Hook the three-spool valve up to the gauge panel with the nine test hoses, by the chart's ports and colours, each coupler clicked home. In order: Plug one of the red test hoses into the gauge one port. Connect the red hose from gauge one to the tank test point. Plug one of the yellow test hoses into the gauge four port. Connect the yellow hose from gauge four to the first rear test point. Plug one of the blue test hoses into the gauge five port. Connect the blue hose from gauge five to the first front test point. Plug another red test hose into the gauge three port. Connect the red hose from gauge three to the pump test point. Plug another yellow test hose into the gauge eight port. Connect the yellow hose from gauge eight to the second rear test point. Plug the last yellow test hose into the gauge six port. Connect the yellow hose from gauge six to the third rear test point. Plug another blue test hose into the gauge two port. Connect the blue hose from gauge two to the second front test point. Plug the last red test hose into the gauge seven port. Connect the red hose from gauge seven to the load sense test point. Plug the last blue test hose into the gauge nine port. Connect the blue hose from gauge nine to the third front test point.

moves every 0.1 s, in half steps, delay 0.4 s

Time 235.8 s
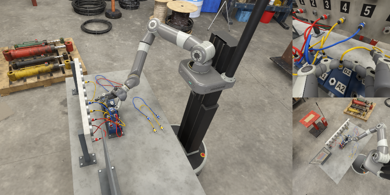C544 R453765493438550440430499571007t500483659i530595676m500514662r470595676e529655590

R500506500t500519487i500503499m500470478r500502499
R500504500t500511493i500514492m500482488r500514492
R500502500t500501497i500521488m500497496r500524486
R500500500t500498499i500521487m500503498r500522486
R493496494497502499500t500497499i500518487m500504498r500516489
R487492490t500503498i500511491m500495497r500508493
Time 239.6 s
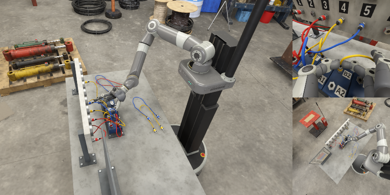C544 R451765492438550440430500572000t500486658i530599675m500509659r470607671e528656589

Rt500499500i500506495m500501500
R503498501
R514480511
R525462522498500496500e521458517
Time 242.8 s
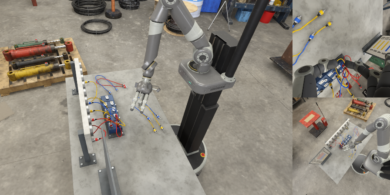C544 R512742479487587452486450414018t500478658i530625657m500520660r470625657e538587534

R531518491499438522500
R533520490499438522500
R530522489497436523500
R528526490496436521500
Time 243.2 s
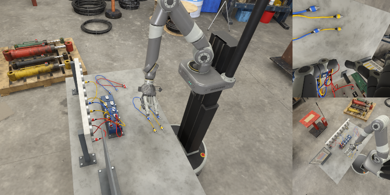C544 R520745476495586450538455419018t500478658i530625657m500520660r470625657e536588528

R526526491496436521500
R526528491494436522500
R528530488492434521500
R526534489491432519500
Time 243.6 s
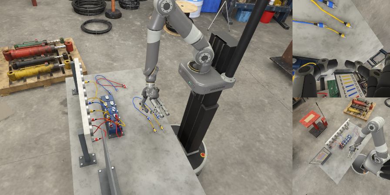C544 R527750474505585448579465450018t500478658i530625657m500520660r470625657e532592524

R528542490492434517500
R530554489494446511500
R526562491496460506500
R515552494498478501500
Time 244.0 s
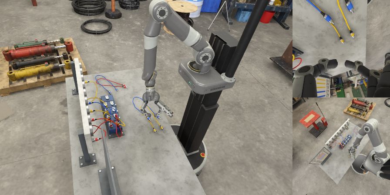C544 R533756472517584449598479498018t500478658i530625657m500520660r470625657e527599518

R506534498
R503516501
R500506500
hold
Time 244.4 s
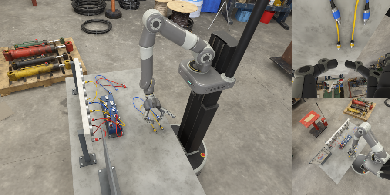C544 R539768470530584454593487535018t500478658i530625657m500520660r470625657e519610511

R500502500
hold
R500500500
hold
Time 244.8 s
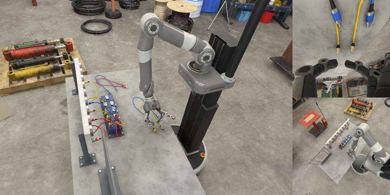C544 R539772469530584454592486536018t500478658i530625657m500520660r470625657e517615510

hold
R500522500500498500500
R498546501501496502500
R497556499503496501500
R497554499
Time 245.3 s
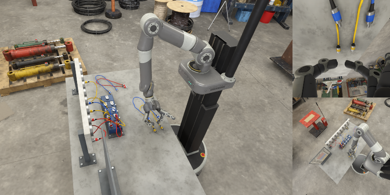C544 R539772469530584454592486536018t500478658i530625657m500520660r470625657e517616510

R500544500500498500500
R501532502
R500516500
R501506502
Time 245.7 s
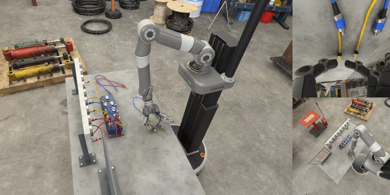C544 R539782469531584456591486538018t500478658i530625657m500520660r470625657e513624509

Rt500504501m500495500
hold
Rm500495500
Rt500503501m500495500
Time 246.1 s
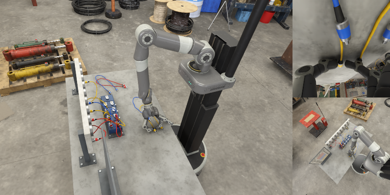C544 R539787469531584456591487539018t500479657i530625657m500520660r470625657e511631509

Rt500501500i500499501m500495497r500499501
Ri500497503r500497503
R503500501t500502499i500495504m500494497r500496504
R503492501i500495504m500495498r500497503
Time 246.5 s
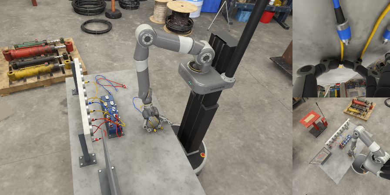C544 R539787469531584456591487539010t500482657i530625657m500516660r470625657e511631509

R502482499t500503499i500495504m500495498r500498502
R502474499t500504498i500496503m500494497r500498502
R503464501t500505498i500494505m500493497r500497503
R500450500i500492505m500492497r500495504
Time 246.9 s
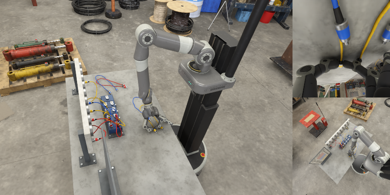C544 R539787469531584456591487539009t500482657i530621660m500514659r470622659e511630509

R500442500t500506497i500492505r500495504
R500442500i500493504m500490496r500496503
R502452499t500507496i500495503m500489494r500496503
R502466499t500508496i500497502m500488494
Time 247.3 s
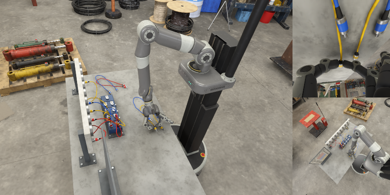C544 R539780469531584456591486539008t500482657i530615664m500514660r470619662e513625509

R500482500
R500494500t500509495i500496503m500487493r500497502
Ri500494504m500486492r500496503
R500500500t500510495i500493504m500485492r500494504
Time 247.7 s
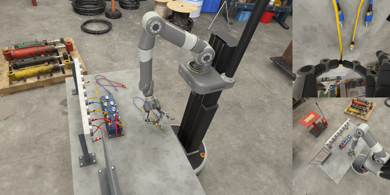C544 R539768469531584456591486538008t500482658i530607669m500513661r470614666e519613508

Ri500493503r500495503
R499484503
R498454505t500510494i500496502r500497502
R497420508r500495503
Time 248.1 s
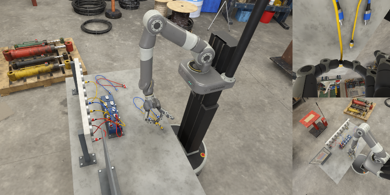C544 R539767469531584456591486539008t500482658i530603673m500514661r470611668e520610507

R497392512498500501500t500511493i500498501m500483490
R495378518496500502500t500513492m500481488r500498501
R492372521494500501500m500480488r500499500
R492372523494500501500t500514491i500502499m500479487
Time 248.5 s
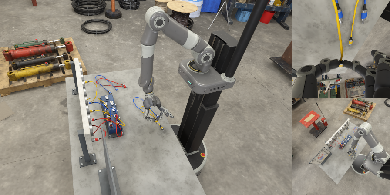C544 R539760470531584456591486539008t500483658i530597675m500514661r470606671e523606507

R492372523492498501500i500503499m500478486
R492370521492498501500t500515491i500505498m500477486r500499500
R493370518494500501500t500515490i500504498m500477485
R494370516494500501500t500516490i500503498m500476485
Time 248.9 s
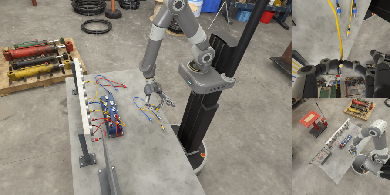C544 R537733474529583453592489538008t500483658i530595676m500514661r470602673e543584511

R494370511491498500500m500475484
R495370509491498500500
R497370508492498501500t500517489m500474483
R498368505492498501500t500517488i500499501m500474482r500499500
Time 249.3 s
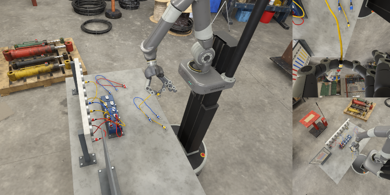C544 R536704478527582449592493538008t500483658i530599674m500514661r470601674e570568519

R497368503492500501500
R496372502493500499500t500518487i500498501m500472481r500498501
R498376501493498499500
R498390501t500519487i500497501m500471480r500498501
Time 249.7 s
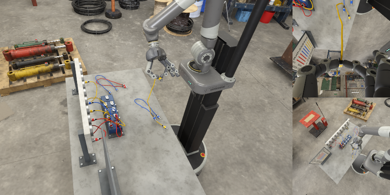C544 R535676480525579445592497539008t500483658i530601673m500514661r470601673e595563525

R498412501
R494440516t500520486i500498501m500470479r500497501
R485474546497500499500
R478494579499504498500i500498501m500470478r500498501
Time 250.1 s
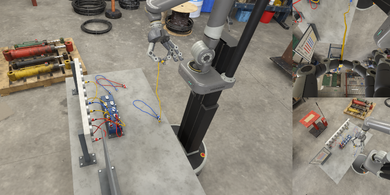C544 R535648481524577442592500538008t500483658i530599674m500514661r470599674e611564529

R475500609501510497500
R473498623503516497500
R473498628503520497500
R470500626505526496500
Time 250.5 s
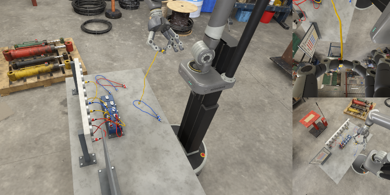C544 R533638488524577441593500538007t500483659i530597675m500514662r470596675e613564530

R470500626506532493500
R470500626508536492500
R470500626508536492500
R465504626505536491500
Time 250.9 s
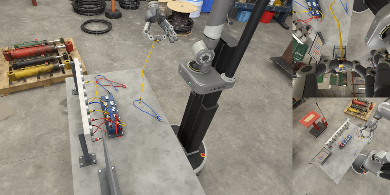C544 R527637514518577439597497525007t500483659i530596676m500514662r470595676e608563530

R460510624505538491500
R449528609505538491500
R437550586503536492500
R428574544503536492500
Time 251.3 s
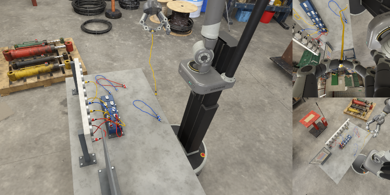C544 R521637542506579439600491499007t500483659i530596676m500514662r470595676e599563531

R427592497503538492500
R429598461503538492500
R433596446503538492500
R432596444503538492500
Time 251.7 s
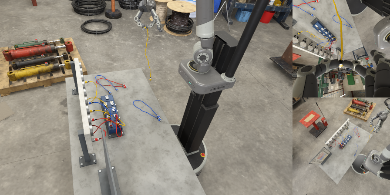C544 R509646564495579439595484472007t500483659i530596676m500514662r470595676e580566535

R430598445501538493500
R431598443499538494500
R432596440499538494500
R432596440499538494500
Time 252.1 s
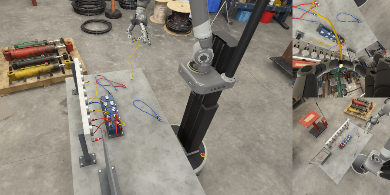C544 R493667556485580442582477447007t500483659i530595676m500514661r470595676e570569535

R431596441499538494500
R431596443498536494500
R431596443498534494500
R431596443498530494500
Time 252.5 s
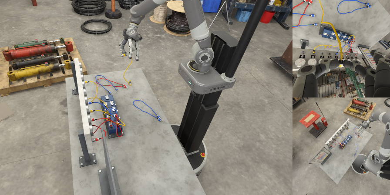C544 R478688544475581447562472427007t500483659i530595676m500514661r470595676e559573531

R431596441497526497500
R431598441497518499500
R430598439500512500500
R429594442
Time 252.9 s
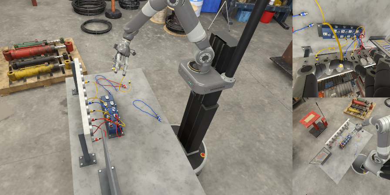C544 R463709532466582453540467415007t500483659i530595676m500514661r470595676e545581526

R432586444501504502500
R440572452
R450554461
R463536470
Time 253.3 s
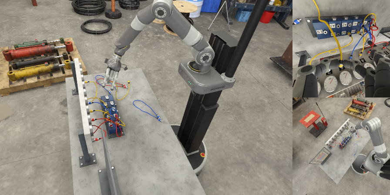C544 R447730520463582455529465411007t500483659i530595676m500514661r470595676e530595521

R476522480
R486512489
R493506494t500519486i500498501m500472481r500499501
Rt500516489i500495502m500477486r500496502
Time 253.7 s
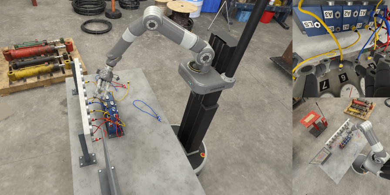C544 R435745511462582456529465411007t500483659i530595676m500514661r470595676e519610517

R497500499t500513491i500493503m500482490r500493503
Rt500511492i500496502m500485492r500496502
Ri500501500r500499500
Rr500503499
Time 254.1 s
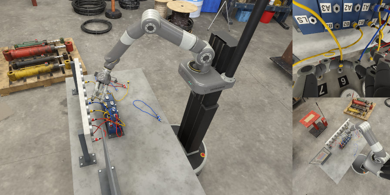C544 R432747508462581456528465411007t500483659i530595676m500514662r470595676e517614516

hold
Ri500502499r500503499
R496498500501496502500
R486498497504488505500
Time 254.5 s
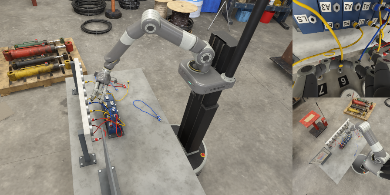C544 R432747508462581456529465411008t500483658i530591678m500514662r470590678e517614516

R480500498507486506500
R481500495i500501500m500483490r500501499
R484500494m500484491
R489498494m500485491
R492498497
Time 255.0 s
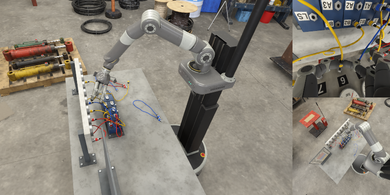C544 R431747508462581456533467411008t500483658i530593677m500514662r470593677e516615516

R492498497t500510493
R492500497
R492500497
R493500499
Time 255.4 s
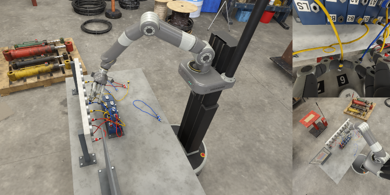C544 R427747507463582456536469412008t500483658i530595677m500514662r470594676e515617515

R492500497t500511492m500483490
R489500496t500513491m500480488
R489498494t500515490m500477486
R489498496t500516489m500474484
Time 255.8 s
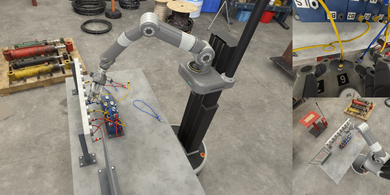C544 R425747507463582456536469412008t500483658i530594677m500514662r470594676e515618515

Rt500518487m500472481
Rt500520486m500469478
hold
hold
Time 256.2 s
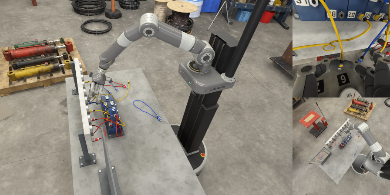C544 R424747506463582456536469412008t500483658i530594677m500514662r470594676e514619515

R497500497t500510494m500483491
R499500498t500500499m500499500
R502500499t500498500m500501500
R502500499t500497500m500503500
R505506496497506497500t500496500m500504500
R510514493493512494500t500505500i500530480m500493498r500530481
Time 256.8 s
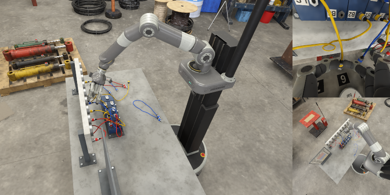C544 R424747506463582456536469412008t500483658i530594677m500514662r470594676e514619515

Rt500501500m500492498
R502504499
Rt500501500m500499499
Rt500508496i500500501m500489493r500499501
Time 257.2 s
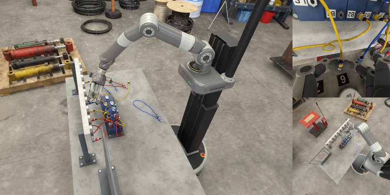C544 R425748506462581456534468412012t500481658i530594677m500516662r470594676e514619515

Rt500515491i500495505m500479485r500492506
Rt500520487i500493506m500472478
R495498498i500492506m500472479r500492506
R489494496i500492506r500492505
